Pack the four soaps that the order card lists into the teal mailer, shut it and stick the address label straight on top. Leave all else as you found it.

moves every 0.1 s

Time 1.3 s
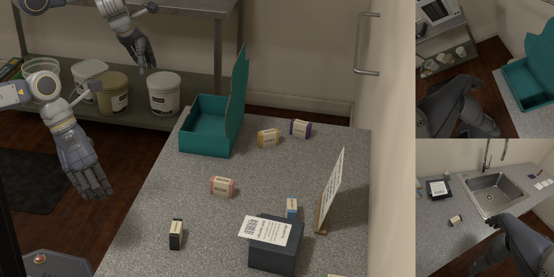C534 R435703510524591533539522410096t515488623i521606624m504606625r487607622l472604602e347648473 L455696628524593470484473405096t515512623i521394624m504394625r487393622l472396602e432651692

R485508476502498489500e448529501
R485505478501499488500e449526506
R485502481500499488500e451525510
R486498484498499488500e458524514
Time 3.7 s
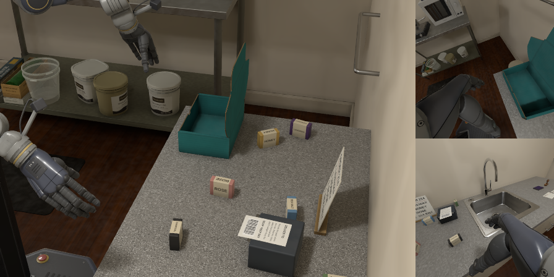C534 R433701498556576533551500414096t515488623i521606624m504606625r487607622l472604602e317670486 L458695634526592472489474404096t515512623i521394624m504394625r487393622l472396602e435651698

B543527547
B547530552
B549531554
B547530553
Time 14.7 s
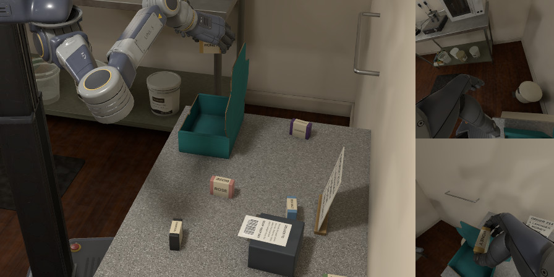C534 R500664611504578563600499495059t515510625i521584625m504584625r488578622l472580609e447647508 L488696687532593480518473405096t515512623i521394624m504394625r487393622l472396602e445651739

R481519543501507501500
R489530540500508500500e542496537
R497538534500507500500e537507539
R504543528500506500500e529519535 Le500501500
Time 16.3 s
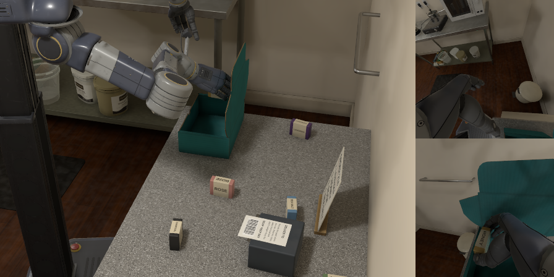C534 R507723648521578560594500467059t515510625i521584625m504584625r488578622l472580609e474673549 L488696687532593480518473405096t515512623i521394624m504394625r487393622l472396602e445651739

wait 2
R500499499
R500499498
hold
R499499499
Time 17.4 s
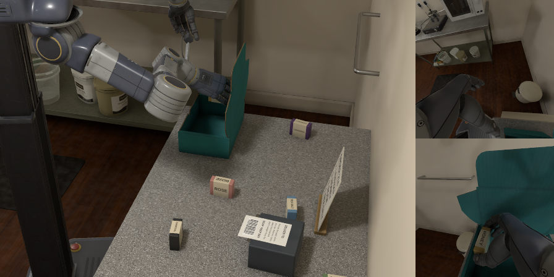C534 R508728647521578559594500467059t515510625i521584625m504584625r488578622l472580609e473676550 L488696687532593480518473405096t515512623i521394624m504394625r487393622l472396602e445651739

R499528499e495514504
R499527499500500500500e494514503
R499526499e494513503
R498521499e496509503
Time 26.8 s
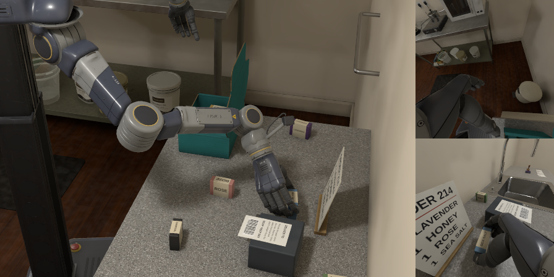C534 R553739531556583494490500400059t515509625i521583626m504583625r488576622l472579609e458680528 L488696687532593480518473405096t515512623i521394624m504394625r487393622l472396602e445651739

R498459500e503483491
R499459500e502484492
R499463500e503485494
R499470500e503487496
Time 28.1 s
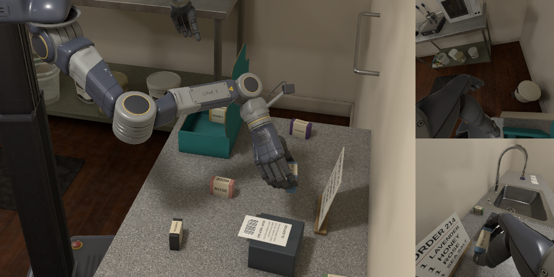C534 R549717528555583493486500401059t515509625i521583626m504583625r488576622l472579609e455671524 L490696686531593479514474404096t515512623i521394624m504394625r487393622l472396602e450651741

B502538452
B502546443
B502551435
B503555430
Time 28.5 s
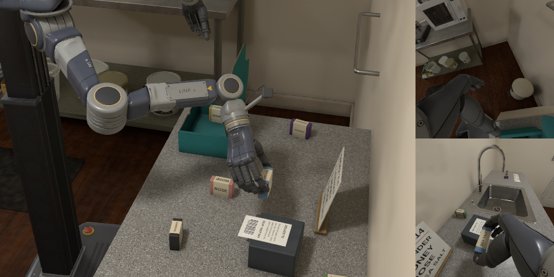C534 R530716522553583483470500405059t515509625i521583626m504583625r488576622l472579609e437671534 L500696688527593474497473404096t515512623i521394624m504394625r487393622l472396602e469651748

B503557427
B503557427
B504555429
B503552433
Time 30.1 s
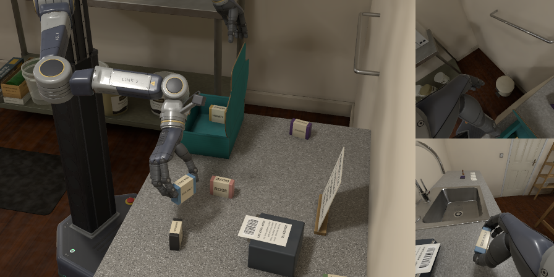C534 R484716518542583463433500425059t515509625i521583626m504583625r488576622l472579609e403671566 L524696681514593465458473413096t515512623i521394624m504394625r487393622l472396602e520651749

R501500526500488500500
R501501533500485500500
R502501537500483500500e484502499
R503501538500483500500e485500499
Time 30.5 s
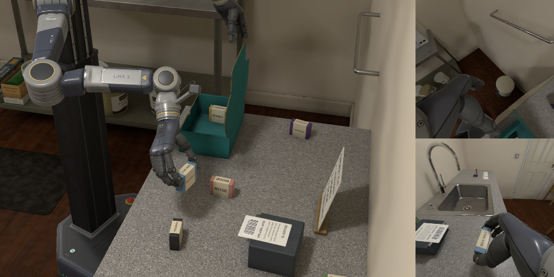C534 R485717532549583472451500413059t515509625i521583626m504583625r488576622l472579609e396673566 L523696681514593465458473413096t515512623i521394624m504394625r487393622l472396602e520651749

R503500537500483500500e486501500
R503501538500482500500t500515499i499491499e487501500
R503501538500482500500e489501500
R503501538500482500500e490500500
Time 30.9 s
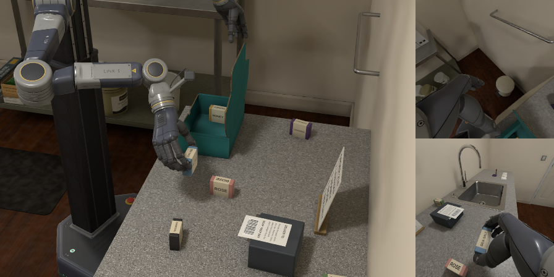C534 R487717549554583486476499403059t515509625i521583625m504583625r488576622l472579609e389673566 L524696682514593465458473413096t515512623i521394624m504394625r487393622l472396602e520651749

R503501538501482500500e491499500
R504500538501483500500e494500500
R504500538500483500500e496500500
R504501538500482500500e497499500
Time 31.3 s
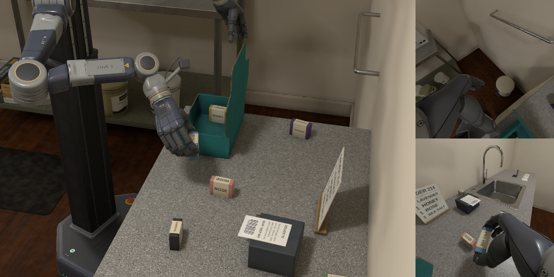C534 R490718566556583502503500400059t515509625i521583625m504583625r488576622l472579609e386673566 L523696681514593465458473413096t515512623i521394624m504394625r487393622l472396602e520651749

R504501537500482500500e498497499
R504501537500482500500e500497499
R504501538500482500500e503497499
R505501538500483500500e505497498
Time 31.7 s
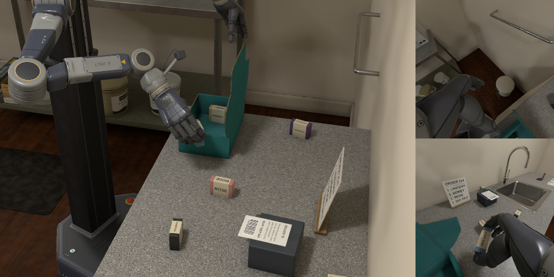C534 R492719584553583517531499405059t515509625i521583625m504583625r488576622l472579609e386672566 L524696681514593465458473413096t515512623i521394624m504394625r487393622l472396602e520651749

R506501538500483500500e508496498
R507501538500482500500e510496498
R507502537501482500500e512495498
R507502537501482500500e515494498
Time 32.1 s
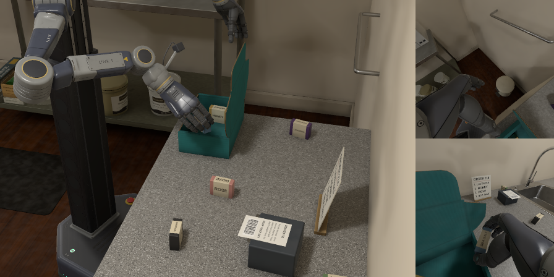C534 R495720601546583531556500417059t515509625i521583625m504583625r488576622l472579609e391671565 L524696682514593465458473413096t515512623i521394624m504394625r487393622l472396602e520651749

R507502537500483500500e517494498
R508502537500483500500e521494500
R509502537500482500500e522493500
R510502537500482500500e525492501
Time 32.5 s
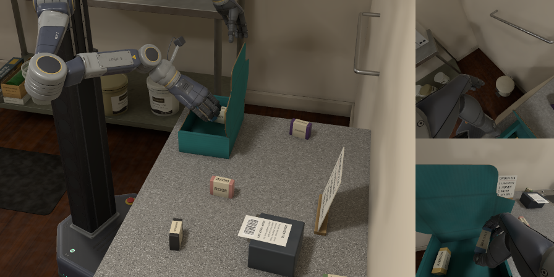C534 R499721618536583542576500435059t515509625i521583625m504583625r488576622l472579609e399668565 L524696682514593465458473413096t515512623i521394624m504394625r487393622l472396602e520651749

R510503537500483500500e528491502
R509503537500483500500e530490504
R509502536500483500500e529490505
R508501531500485499500e527489506
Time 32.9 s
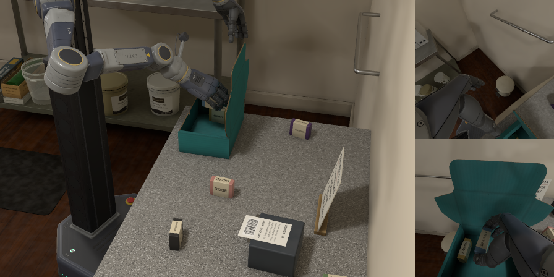C534 R504723635523583550591500458059t515509625i521583625m504583625r488576622l472579609e412664566 L524696682514593465458473413096t515512623i521394624m504394625r487393622l472396602e520651749

R505501524500489499500e522488505
R502500514501494500500e513494504
Re504498501
hold
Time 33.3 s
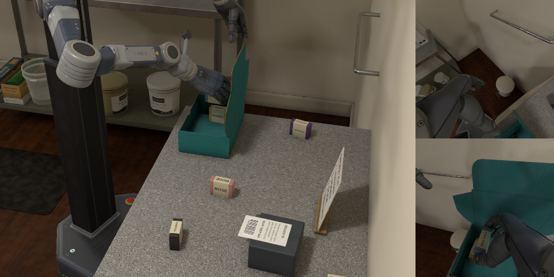C534 R505723642518583553595500468059t515509625i521583625m504583625r488576622l472579609e418661568 L524696682514593465458473413096t515512623i521394624m504394625r487393622l472396602e520651749

hold
hold
hold
R498500500
R498501500
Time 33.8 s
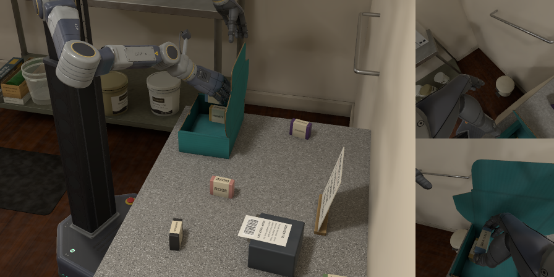C534 R505723641518583553595500468059t515509625i521583625m504583625r488576622l472579609e418661568 L524696682514593465458473413096t515512623i521394624m504394625r487393622l472396602e520651749

hold
hold
hold
R499512497
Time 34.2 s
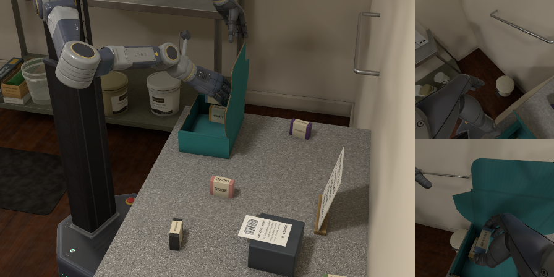C534 R505724641518583553595500468059t515509625i521583625m504583625r488576622l472579609e418661568 L524696682514593465458473413096t515512623i521394624m504394625r487393622l472396602e520651749

R500524494500501500500
R500528495t499515498
R499527497e497520506
R498527499e498518506
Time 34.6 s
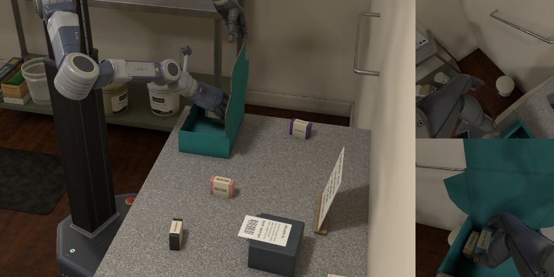C534 R505735639518583553594500467059t514509624i521583625m504583625r488576622l472579609e416671570 L524696682514593465458473413096t515512623i521394624m504394625r487393622l472396602e520651749

R499525500e499518507
R499520500e498516506
R499514500t502515499e499511505
R499507500e500506503
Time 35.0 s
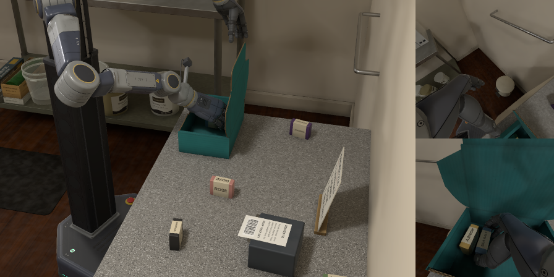C534 R506745639518583553594500467059t514509624i521583625m504583625r488576622l472579609e415678572 L524696682514593465458473413096t515512623i521394624m504394625r487393622l472396602e520651749

Re501501501
R499499500
hold
Rt501511500i500494500m500495500
Rt500504500i500498500m500498500
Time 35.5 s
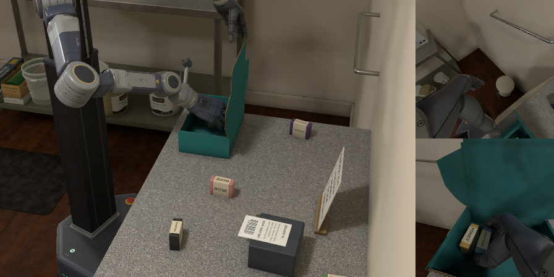C534 R506745639518583553594500467059t514509624i521583625m504583625r488576622l472579609e415678572 L524696682514593465458473413096t515512623i521394624m504394625r487393622l472396602e520651749

Rt500499500i500501500m500501500r500501500l500501500
Rt500498500i500502500m500502500r500503500l500503500
Rt500497500i500503500m500504500r500504500l500504500
Rt500496500i500504500m500504500r500505500l500505500
R498500500t500495500i500506500m500505500r500513500l501510499
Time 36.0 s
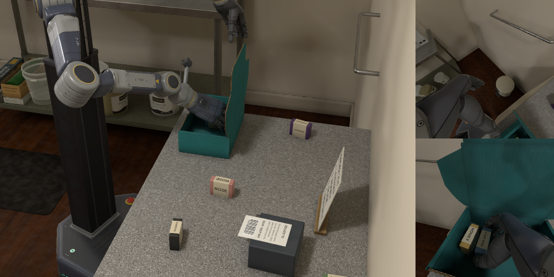C534 R506745639518583553594500467067t514505624i521586625m504587626r488580622l472583609e415678572 L524696682514593465458473413096t515512623i521394624m504394625r487393622l472396602e520651749

Rt501497500r500511500
Rt501499500
hold
Rt500501500
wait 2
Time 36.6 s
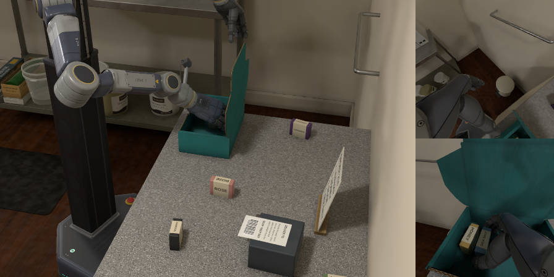C534 R505746639518583553594500467073t515503624i521591625m503590626r488591622l473591608e414678572 L524696682514593465458473413096t515512623i521394624m504394625r487393622l472396602e520651749

R499483500
R499465500e507473491
R499456500e508464489
R498454499500501500500e505463490
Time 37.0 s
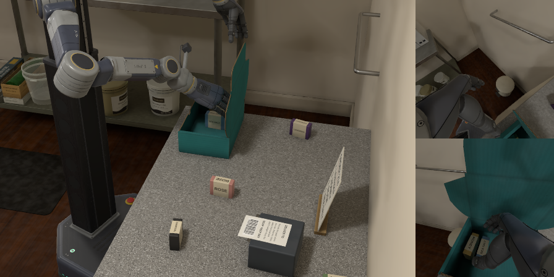C534 R505730639519583553594500467073t515503624i521591625m503590626r488591622l473591608e416669569 L524696682514593465458473413096t515512623i521394624m504394625r487393622l472396602e520651749

R496462489501507500500e494475491
R493475478502512500500
R491489472502515500500
R491499469502517499500
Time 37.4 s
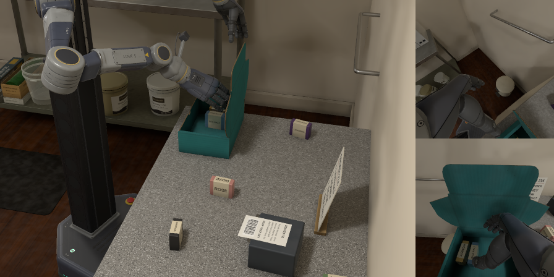C534 R503721629529582550586501449073t515503624i521591625m503590626r488591622l473591608e409664566 L524696682514593465458473413096t515512623i521394624m504394625r487393622l472396602e520651749

R491503468503518499500e472519499
R491503469503518500500
R491503470502517500500
R492503470502517500500
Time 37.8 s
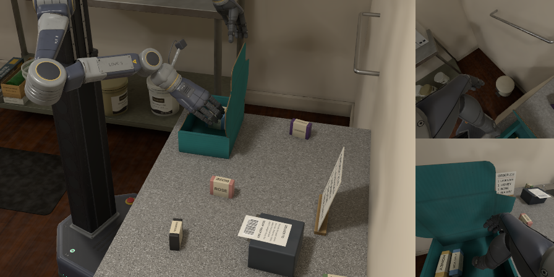C534 R500723614542580544569503428073t515503624i521591625m503590626r488591622l473591608e397673566 L524696682514593465458473413096t515512623i521394624m504394625r487393622l472396602e520651749

R493503470502517500500e484511503
R494503469502517500500e487509503
R494504469503517500500e489511505
R495504470503517500500e491512506
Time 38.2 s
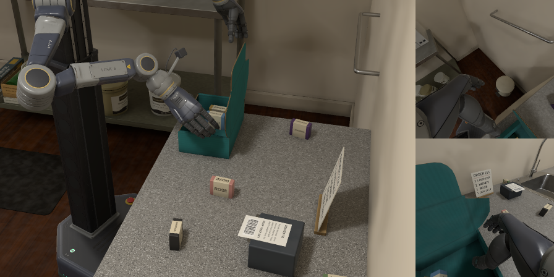C534 R498724600553578534547507412073t515503624i521591625m503590626r488591622l473591608e390678568 L524696682514593465458473413096t515512623i521394624m504394625r487393622l472396602e520651749

R496504470502518500500e495511506
R497504470502518500500e497510505
R497505470502517500500e499510505
R498505469502517500500e501509505
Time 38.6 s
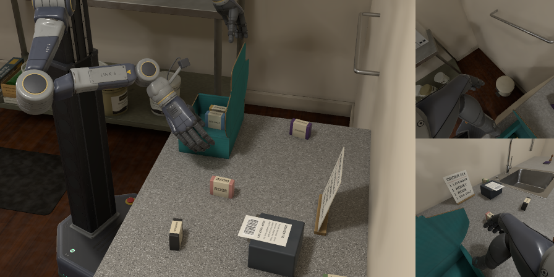C534 R497727586560577522522510403073t515503624i521591625m503590626r488591622l473591608e388683571 L524696682514593465458473413096t515512623i521394624m504394625r487393622l472396602e520651749

R499505469502518500500e504509505
R499504470502517500500e507508504
R499505471503517500500e508507504
R499504472503517500500e510506504
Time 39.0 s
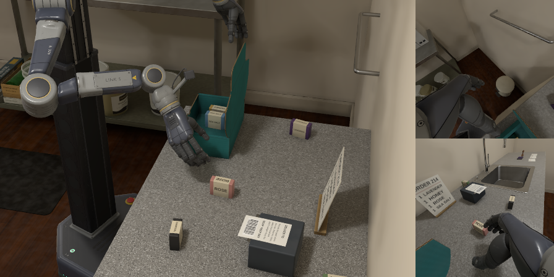C534 R497729571564576508495515401073t515503624i521591625m503590626r488591622l473591608e389686572 L524696682514593465458473413096t515512623i521394624m504394625r487393622l472396602e520651749

R499504476502515500500e510504503
R500503481501511500500
R500501489500506500500
hold
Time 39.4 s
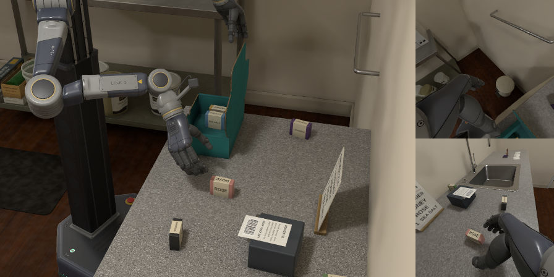C534 R497730564565576500482516403073t515503624i521591625m503590626r488591622l473591608e393687573 L524696681514593465458473413096t515512623i521394624m504394625r487393622l472396602e520651749

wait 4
R499499501
hold
hold
R509506495t500505500i500496500m501496500r500497500l500494501
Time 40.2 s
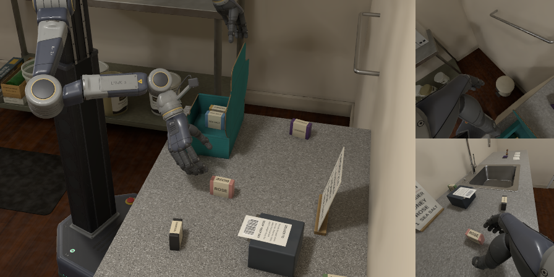C534 R497730564565576500482516403072t515503624i521591625m504590626r488591622l473591608e393687573 L523696682514593465458473413096t515512623i521394624m504394625r487393622l472396602e520651749

R520513489t500513500i500488500m501488500r500489500l500492501
R525517486t500513500i500488500m500488500r500489500l500493501e524499501
R526518485t500501500i501500500m500500499r500494500e526497502
R522517487t500505500i500498500m500499500r500495500l500495500e522500504
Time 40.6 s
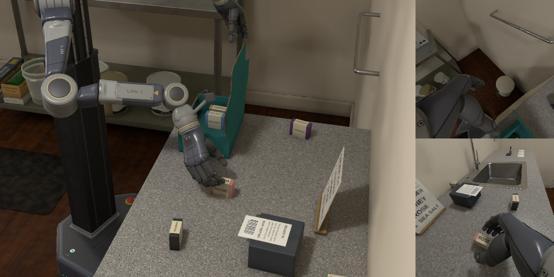C534 R509738557565576500482516403054t515513624i521582626m504582625r488581622l473583609e402687574 L524696681514593465458473413096t515512623i521394624m504394625r487393622l472396602e520651749

R514518491t500501500i500496500m500496500l500498500e516502505
R505518496t500504500i500495500m500495500l500497500
R500515499t500502500i500499500m500499500
R499509501t500509499i500497499m500499499
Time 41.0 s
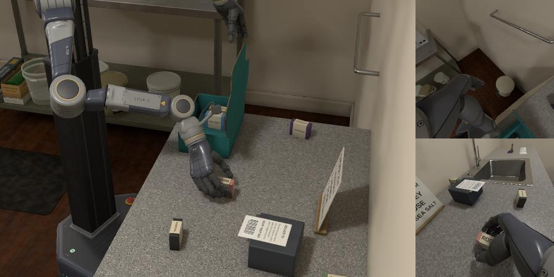C534 R512746555565576500482516403046t515517624i521578626m504578625r488577622l473579609e406689576 L523696682514593465458473413096t515512623i521394624m504394625r487393622l472396602e520651749

Rt500502500i500498500m500499500
Rt500506500i500495500m500496500
R499499500t500496500i500501500m500499500
Ri500501500
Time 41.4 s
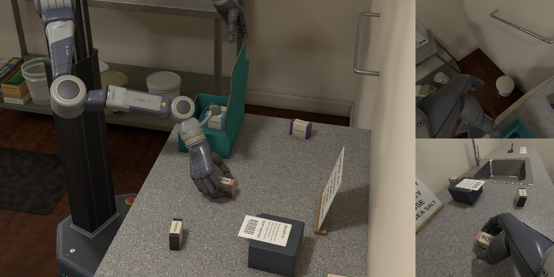C534 R512746555565576500482516403040t515520624i521575625m504575625r488577622l473579609e407690577 L524696682514593465458473413096t515512623i521394624m504394625r487393622l472396602e520651749

Rt500496500
hold
hold
R499499500
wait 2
Rt500508500i500492500m500492500r500491500l500493500
Rt500512500i500488500m500489500r500487500l500489500
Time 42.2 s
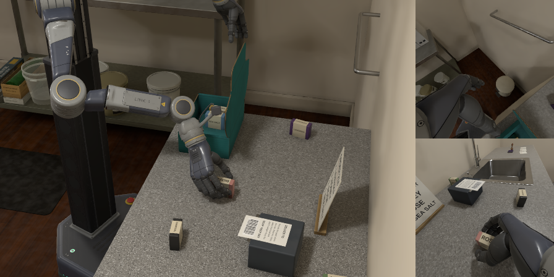C534 R512746555565576500482516403040t515519624i521574625m504574625r488575622l473577609e407690577 L524696682514593465458473413096t515512623i521394624m504394625r487393622l472396602e520651749

Rt500511500i500488500m500489500r500487500l500489500
Rt500501500i500499500m499500500r500494499
Rt500504499i500498499m500499500r500496499l500495500
Rt501510497i500495498m500499499
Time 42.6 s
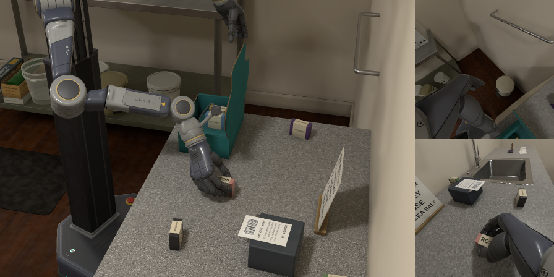C534 R512746555565576500482516403025t515527624i521566625m504567625r488564622l473566609e407690577 L524696682514593465458473413096t515512623i521394624m504394625r487393622l472396602e520651749

Rt501513496i500493498m500496499
Rt501511497
Rt500511497i499492498m500497499r500497499l500499500
hold
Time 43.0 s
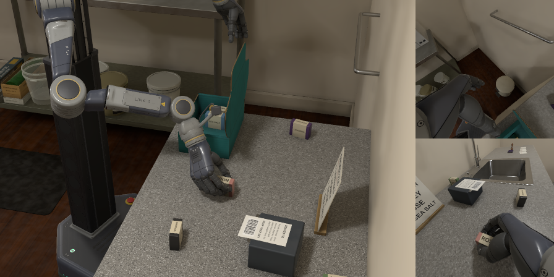C534 R512746555565576500482516403020t516530623i521565625m504565625r487563622l473564609e407690577 L524696682514593465458473413096t515512623i521394624m504394625r487393622l472396602e520651749

Rl500499500
hold
hold
R498482500
R498464501e498486490
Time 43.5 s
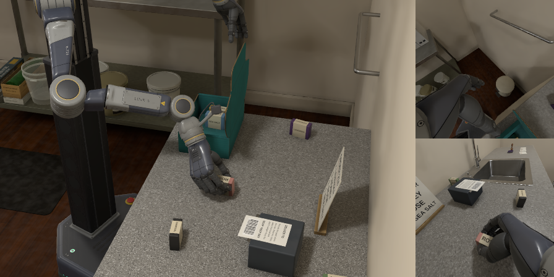C534 R512743555565576500482516403020t515529623i520565625m504565624r487563621l473563609e406689576 L524696682514593465458473413096t515512623i521394624m504394625r487393622l472396602e520651749

R496454504500497500500e495481487
R493452510500494500500e490482487
R488460517500489500500e482485488
R484470523500484500500e475488490
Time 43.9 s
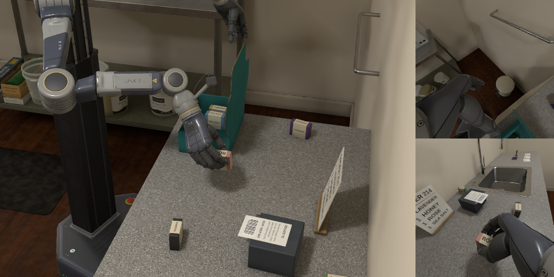C534 R509724560564576506491516402020t515529623i520565625m504565624r487563621l473563609e401681570 L524696682514593465458473413096t515512623i521394624m504394625r487393622l472396602e520651749

R482477526500482500500e473490492
R482480527500481500500e474490494
R483481526500481500500e476487494
R484483527501482500500e478485494
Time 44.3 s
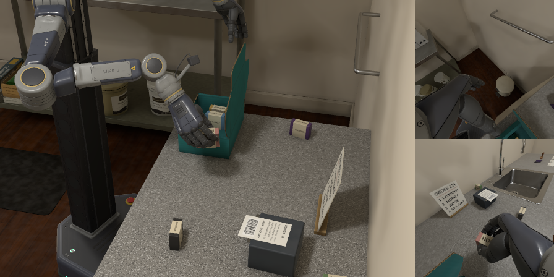C534 R501715572560576524519515403020t515529623i520565625m504565624r487563621l473563609e389676567 L523696682514593465458473413096t515512623i521394624m504394625r487393622l472396602e520651749

R485485527501482500500
R487487528500481500500
R489491529500481500500
R492494529500482500500
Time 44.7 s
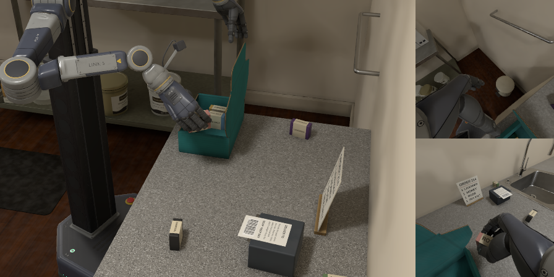C534 R495709585551576540546516412020t515529623i520565625m504565624r487563621l473563609e381671566 L523696681514593465458473413096t515512623i521394624m504394625r487393622l472396602e520651749

R494497530500482500500e497487496
R496500531500482500500
R498504532500482500500
R500508533500482500500
